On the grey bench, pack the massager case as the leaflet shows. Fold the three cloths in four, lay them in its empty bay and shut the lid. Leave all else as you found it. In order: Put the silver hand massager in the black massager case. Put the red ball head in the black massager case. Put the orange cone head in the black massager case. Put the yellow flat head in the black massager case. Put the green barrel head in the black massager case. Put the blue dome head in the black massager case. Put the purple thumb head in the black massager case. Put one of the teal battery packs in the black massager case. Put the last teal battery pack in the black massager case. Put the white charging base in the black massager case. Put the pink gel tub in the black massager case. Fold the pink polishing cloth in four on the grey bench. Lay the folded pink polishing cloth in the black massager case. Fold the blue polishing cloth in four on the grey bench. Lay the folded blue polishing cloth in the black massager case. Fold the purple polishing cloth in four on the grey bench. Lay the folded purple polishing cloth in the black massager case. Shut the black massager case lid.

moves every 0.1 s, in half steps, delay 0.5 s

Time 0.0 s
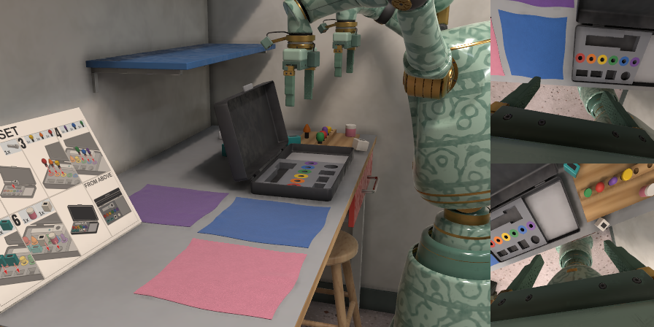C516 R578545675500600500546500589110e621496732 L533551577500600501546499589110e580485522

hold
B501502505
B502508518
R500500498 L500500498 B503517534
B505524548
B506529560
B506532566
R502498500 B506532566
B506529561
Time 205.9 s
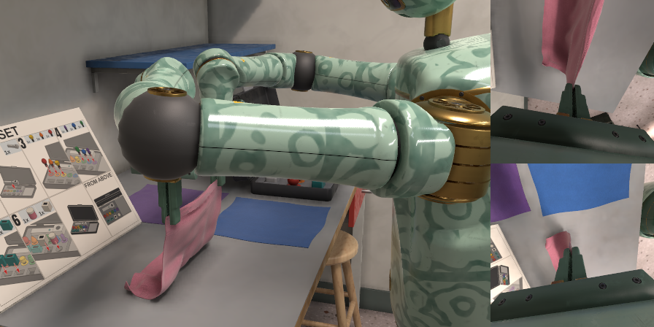C516 R488581500500600500595501469003e532531557 L471581451500600501595500469003e480527379

R538526488 L540526486
R538524488 L540524486
R540524486 L540524488
R542524486 L540524488
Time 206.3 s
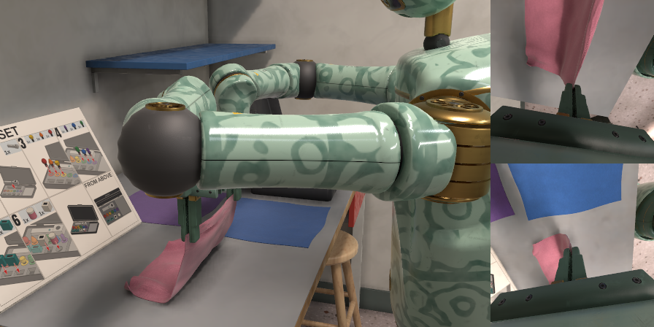C516 R496587497499600500595501468003e534536559 L480587449500600501595500469003e480530376

R538522488 L538522488
R525514493 L525512491
hold
L502500500
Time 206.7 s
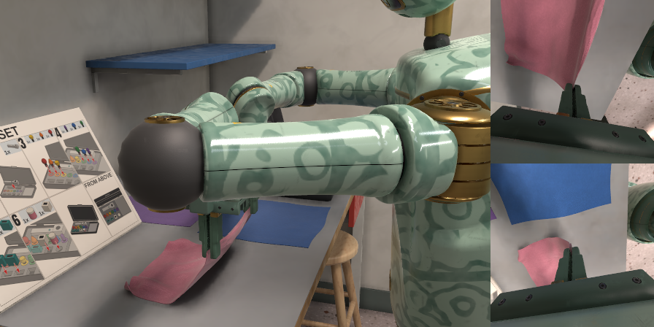C516 R504593494500600500595501468003e535540560 L488593446500600500595500469003e481533373

hold
hold
L500498500
hold
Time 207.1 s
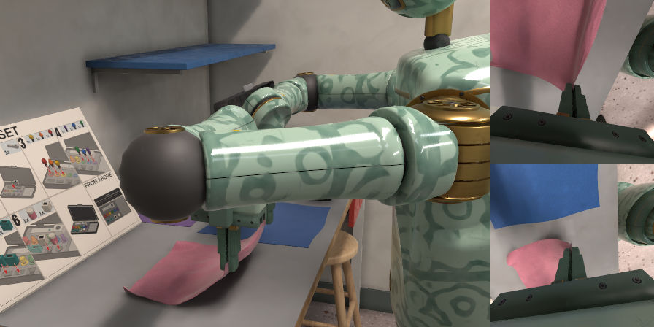C516 R509596493500600500595501468003e535542560 L493596444500600500595500469003e481535372

R492498502 L492496502
R475492509 L475492507
R462490514 L462490512
R456492515 L456492515
R456494515 L456496515
R458494514 L458496513
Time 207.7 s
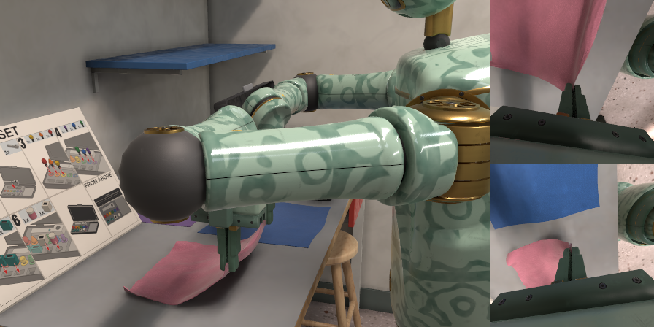C516 R509596493500600500595500468003e535542560 L493596444500600500595500469003e481535373

R456498515 L456498513
R456502515 L456502515
R458506514 L458506514
R458510514 L458510513
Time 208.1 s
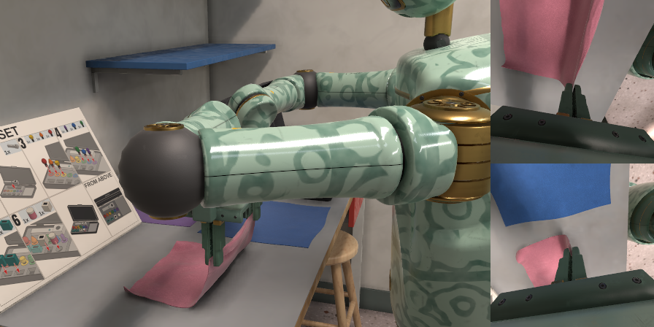C516 R501595495500600500595500468003e534540559 L485594447501600500595500469003e480534375

R460514514e492514489 L460516512
R462520514e494518489 L462520512
R464526513 L464524511
R466528513 L465528511
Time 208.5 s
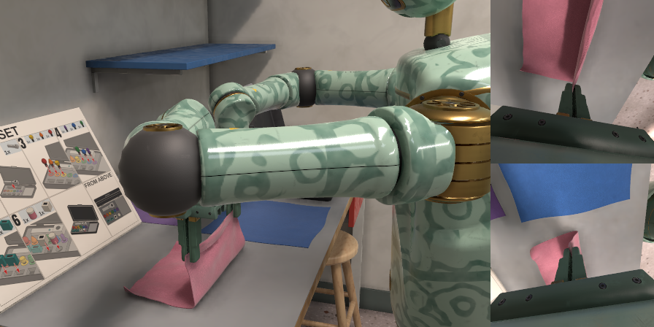C516 R491595499500600500595500468003e533539557 L475595450501600500595499469003e480536378

R469530510 L469530508
R471534510 L473534507
R477538509 L475538507
R483540507 L481540506
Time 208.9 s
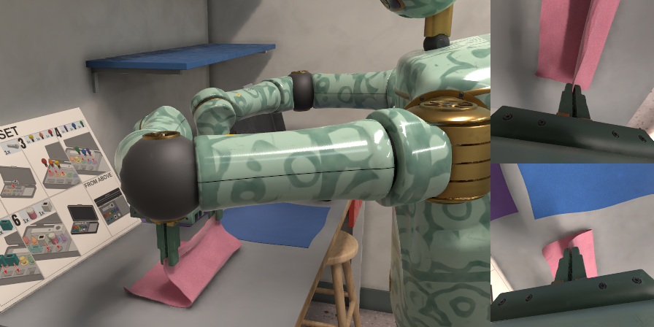C516 R482599502500600500595500469003e531542554 L466599453501600500595499469003e479539382

R489534504 L488534502
R496518501 L496518499
R500504500
L502498500
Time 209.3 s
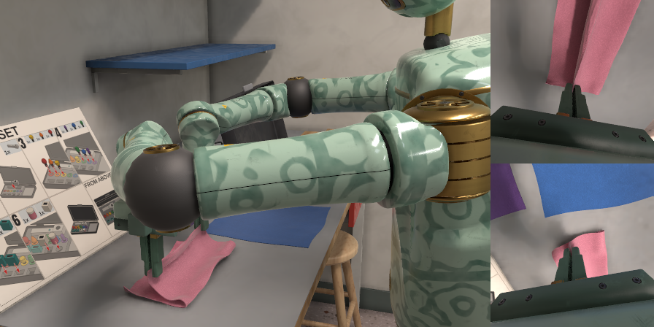C516 R475606504500600500595500468003e529545551 L459606455501600501595499469003e479545386

L500498500498500500500
hold
hold
hold
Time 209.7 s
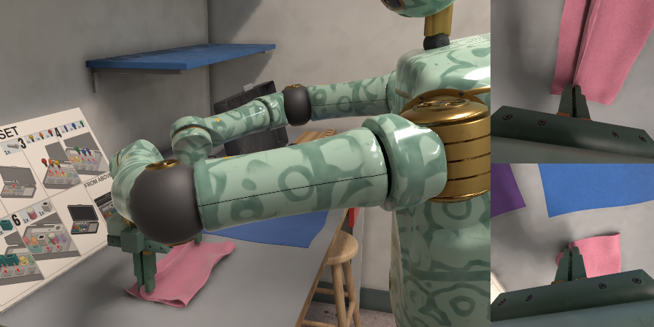C516 R473612505500600500595500468003e529548550 L457612456501600501595500469003e479548387

R496498503500500500512 L496498501500500500512
R491496504500500500528 L490498502500500500528
R487496505 L487498505
R485496505500500500513 L485496505500500500514
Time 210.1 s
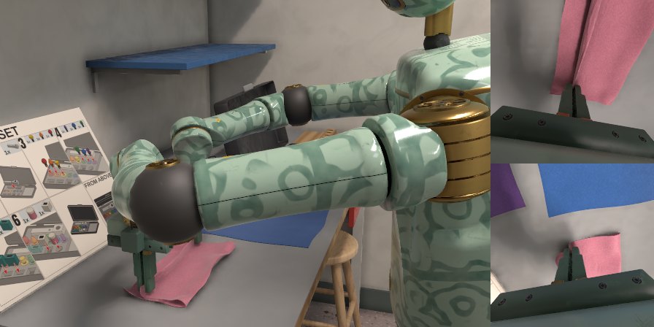C516 R473612505500600500595500468003e529548550 L457612456500600500595500469003e479547388

R483496505 L483496505
R481496506 L483496505
R479496506 L481494508
R479492508 L479492508
R481484508 L479486506
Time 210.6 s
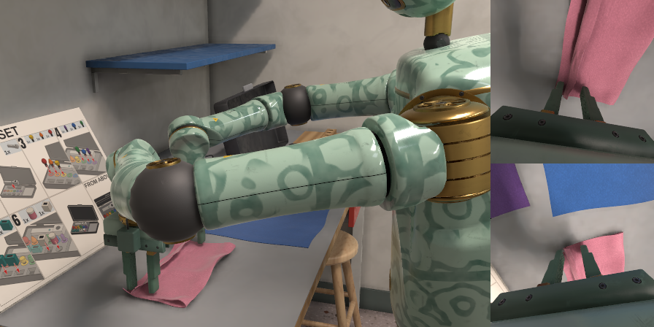C516 R470612505500600500595500468043e528547548 L454612457501600500595499469043e479547390

R485478505500500502503 L483480505
R490484502 L490484502
L498492500
hold
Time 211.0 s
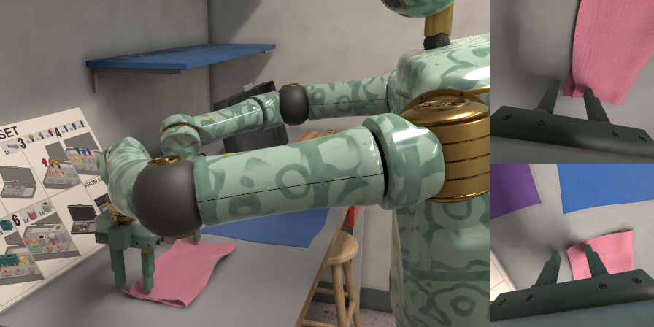C516 R466611507500600500595500468044e526547546 L450611458501600500595499469044e479547393

hold
hold
hold
hold
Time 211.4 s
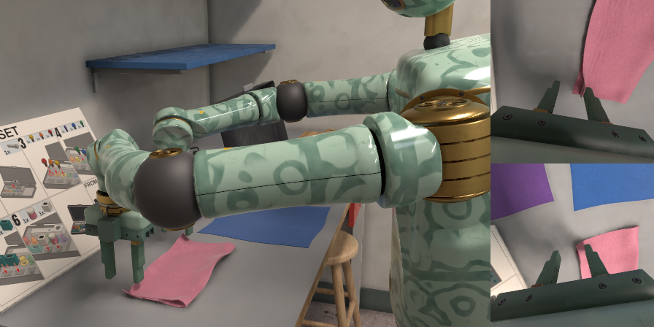C516 R463608508500600500595500468044e525545545 L447608459501600500595499469044e479546395

R509478506500486500500 L505484495500486500505
R517458513500470500503 L506468491500472502507
R522456516500466500500 L508466488500466502500
R522466516500466500500 L511476492500466500500
R522474518500466500500 L511488494500466498500
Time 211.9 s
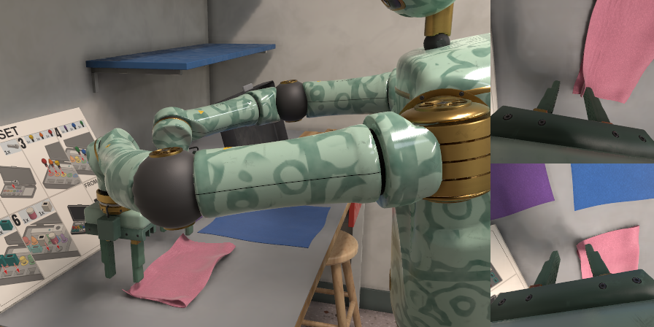C516 R463608508499600500595501468047e525545545 L447608459501600500595499469044e479546395

R525478522500466500500 L511496496500466498500
R527480525500466500500 L514500497502466500500
R528482527500466500503 L516500497502466500500
R528486527500466500500 L516500497500466498500
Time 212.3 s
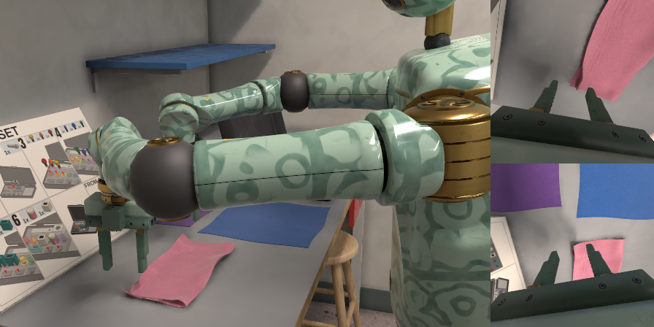C516 R467600511499600500600501492050e528539551 L448602457500600500600500492051e478541391

R528486529500466500500 L513498495500466498500
R529488531500466500500 L516498497502466500500
R529490531500466500500 L516500497502466500500
R529490531500466502500 L516502497500466498500
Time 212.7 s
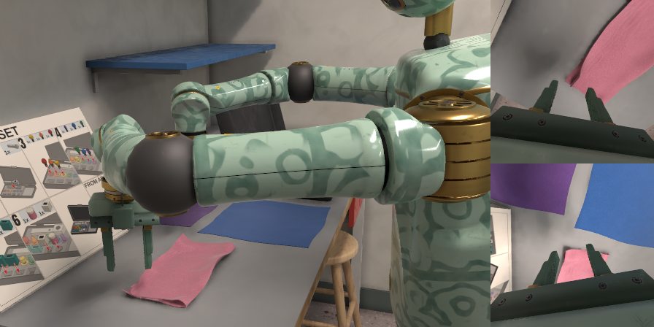C516 R472596517498600500598502518053e533535558 L451602457501600501598499518051e478539389

R527492531498466502503 L516500497500466498500
R527494533498466500500 L516500497500466500500
R525494534498466500500e532500526 L516500497502466500500
R525494534498466500500 L516500499502466498500
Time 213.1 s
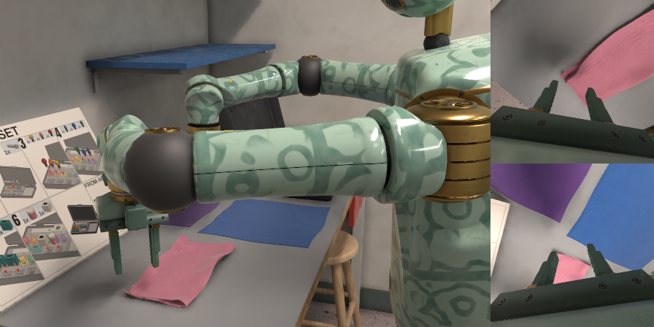C516 R478593523498600499590503543053e539532564 L454602456501600502590498543051e478538387

R525496534498468500500 L514502497500468498500
R524496536498466500500 L514504497500466500500
R524496536498466500500 L514506497502466500500
R524496536498468502500 L514510497502466500500
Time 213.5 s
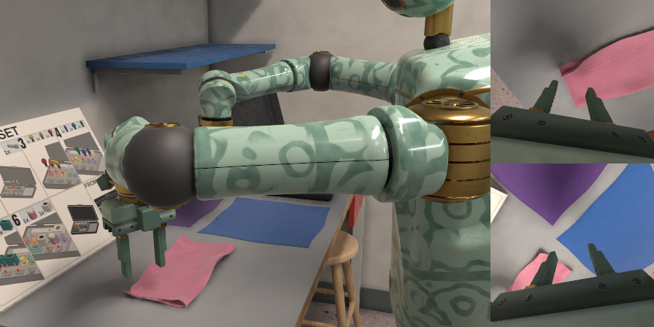C516 R484592531496600497576505565056e547531571 L457602455502600503576497565051e478536386

R524498538498466502500 L514514499502466500500
R524498540498466500500 L514516499502468500500
R522498538498468500500 L512518498502470498500
R513498522498482500500 L508512500502480498500
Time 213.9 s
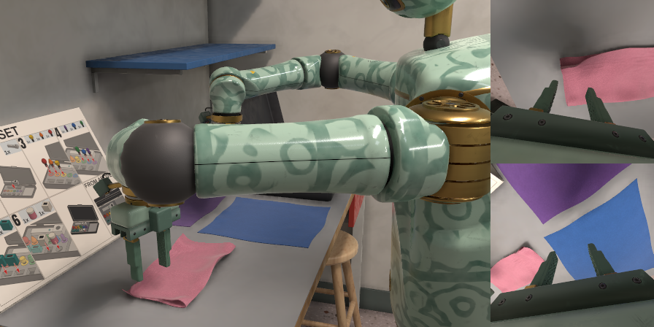C516 R489591538497600494556506582056e554530576 L460603455502600504556496583051e479535384

R505498507500494500500
hold
hold
L500512498
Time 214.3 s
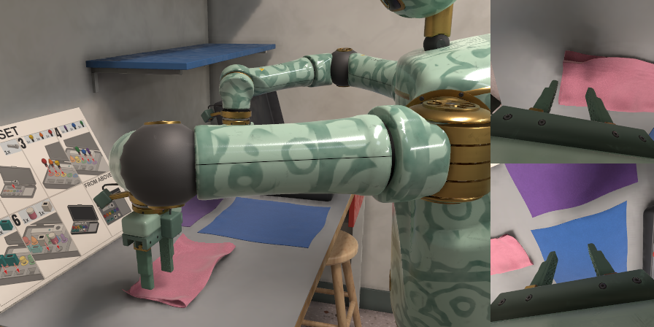C516 R494591547497600492534509594056e562530580 L463607455502600505534494594051e479536383

L500524498
L500526500
L502520500
L502514500
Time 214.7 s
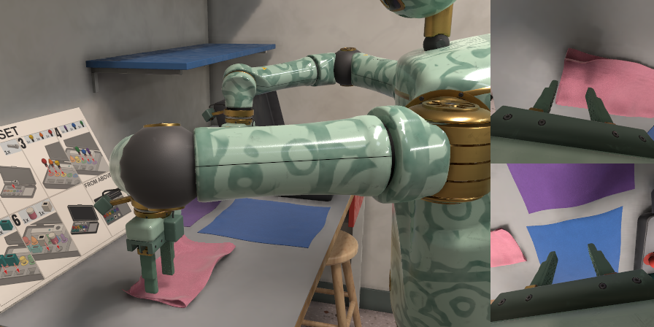C516 R494591548497600492531509595056e563530580 L463608455502600506531494595051e479536383

L500508500500500502495
L500502502
L503500504500500500496
L503500505
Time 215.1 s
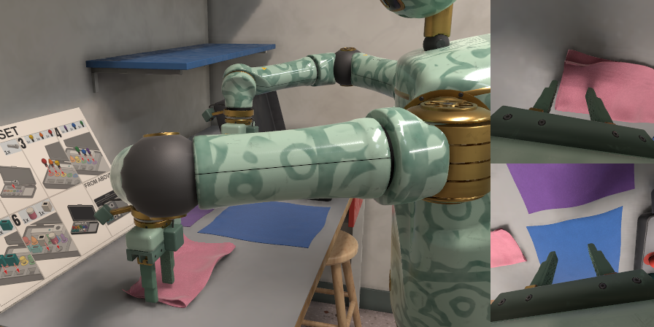C516 R494591548497600492531509595056e563530580 L463613455503600506531494595051e479539383

L503500505500500500493
L503500505
L503500504500500500496
L503500505
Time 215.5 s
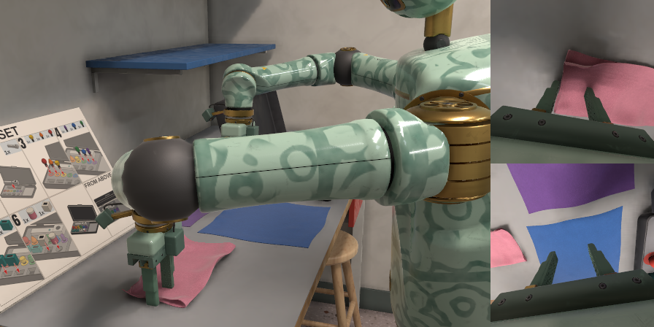C516 R494591548497600492531509595056e563530580 L463614455502600505531494595043e479540384

L503500505500500500495
L503498505
L503498504500500500495
L503500505
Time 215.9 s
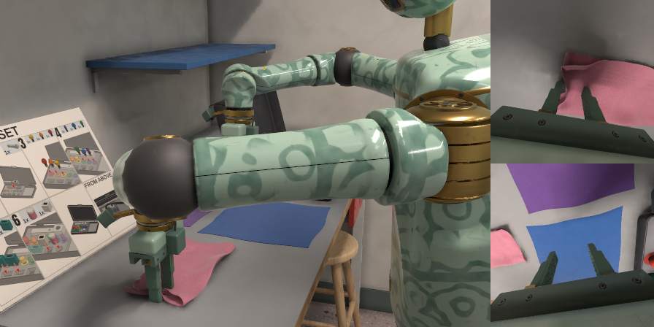C516 R494591548497600492531509595056e563530580 L463614456502600505531494595032e479540385

L503500505500500500495
L503498505
L501500504500500500495
L501500504
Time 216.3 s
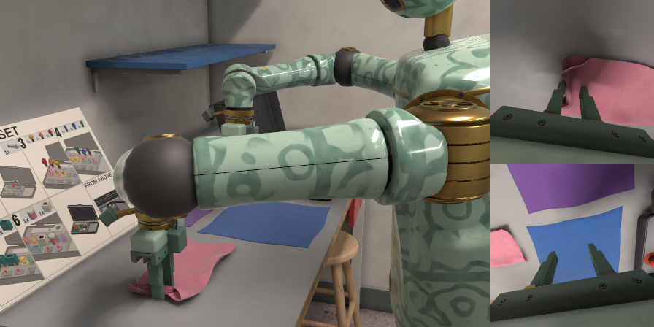C516 R494591548497600492531509595056e563530580 L464614457502600505531494595022e478540386

L503498505500500500494
L504498507500500500494
L504500509
hold
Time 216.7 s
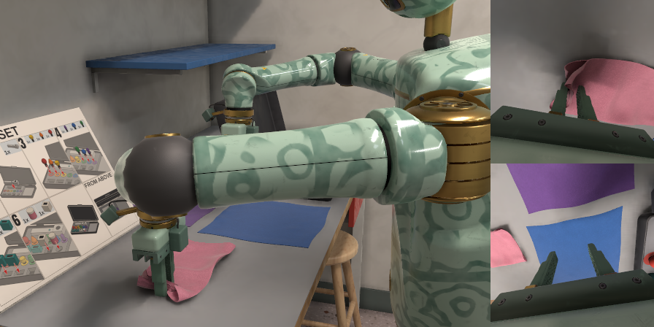C516 R494591548497600492531509595056e563530580 L464614459502600505531494595012e478540387

hold
hold
hold
L503482505
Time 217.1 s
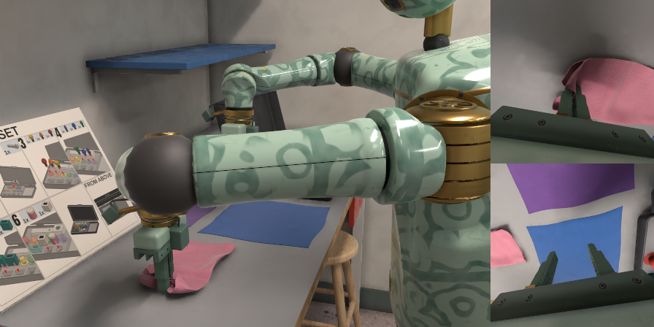C516 R494591548497600492531509595056e563530580 L465614460502600505531494595004e478540389

L504464511498500502500
L505456515496500503495
L505458517496500501500
L506460521496500501500
L509464523494500501500
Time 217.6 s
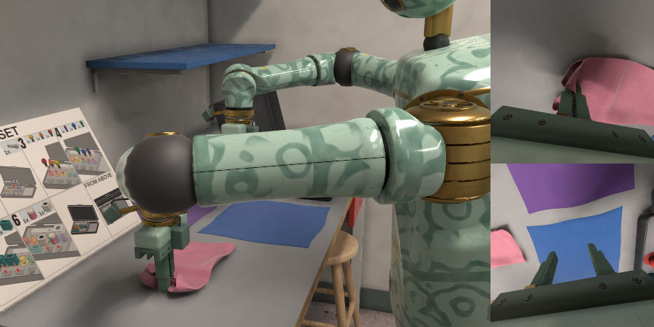C516 R494591548497600492531509595056e563530580 L465612461502600505531494595003e478539389

L509466527495500503500
L510468531495500503500
L511472533492500502500
L511476535492500502500
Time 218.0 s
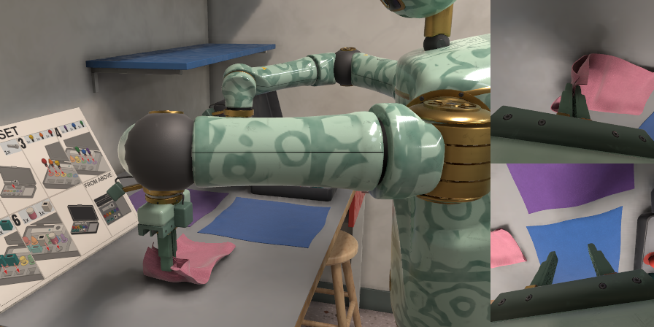C516 R494591548497600492531509595056e563530580 L466603465501600502531497595003e478533393

L514482538493500504500
L514484538493500504500
L514488538491500504500
L512494540491500504500
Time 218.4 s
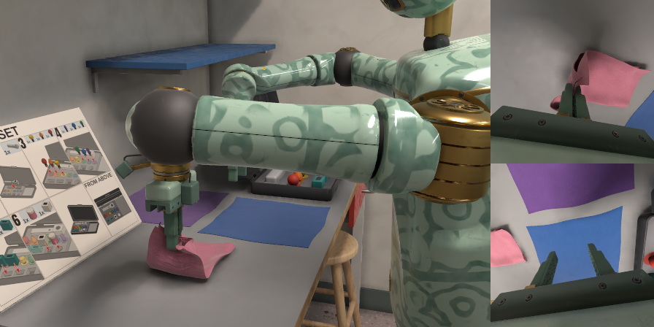C516 R494591548497600492531509595056e563530580 L468597471500600497531503595003e479528402

L512500540493500504500
L514504538493500504500
L513508536493500504500
L513512536493500504500
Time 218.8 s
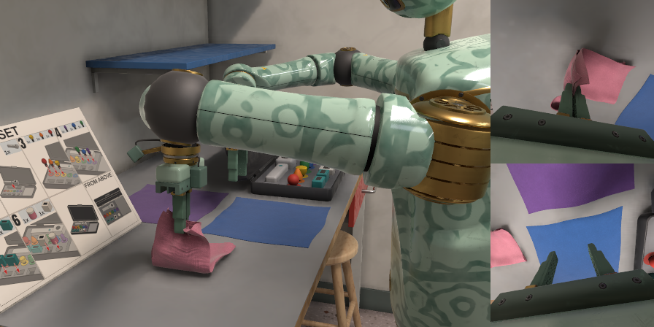C516 R494591548497600492531509595056e563530580 L471593479498600491531510595003e481525414

L511518533493500504500
L510522531495500503500
L510524529495502503500
L509528527495502503500
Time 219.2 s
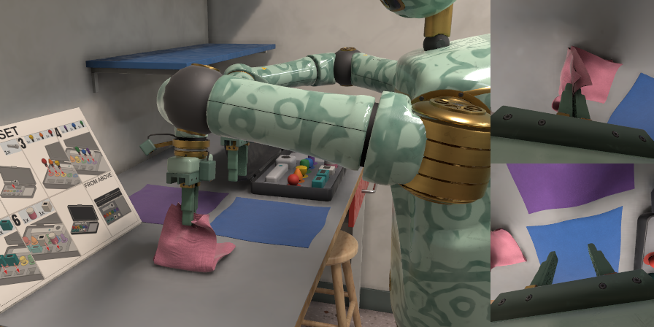C516 R494591548497600492531509595056e563530580 L474595488495599484531516594003e486525426

L509532523496500503500
L507532517496500503500
L504518509
L503504504500500500500
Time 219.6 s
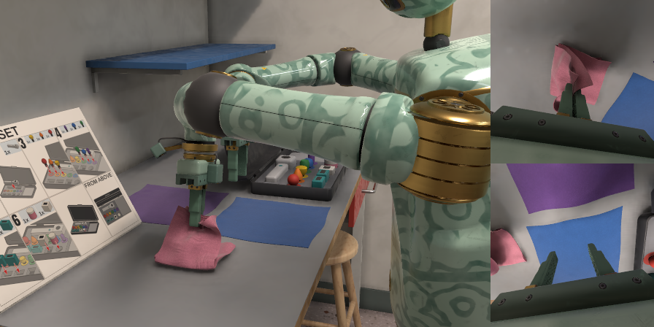C516 R494591548497600492531509595056e563530580 L476599495494598479531522593003e491530437

hold
hold
hold
hold
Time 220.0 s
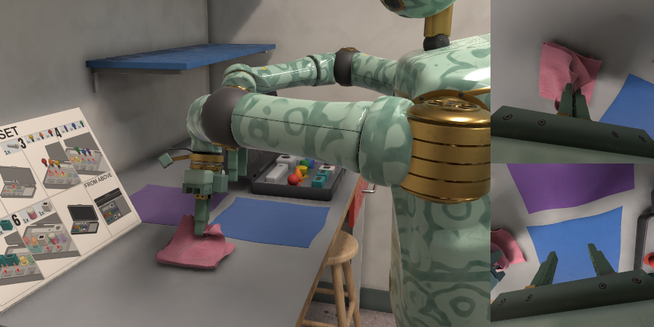C516 R494591548497600492531509595056e563530580 L477606499492597476530525592003e495535443

L502516502
L503532504498500500513
L505526507
L504510509500500500526
L507504513508500498500
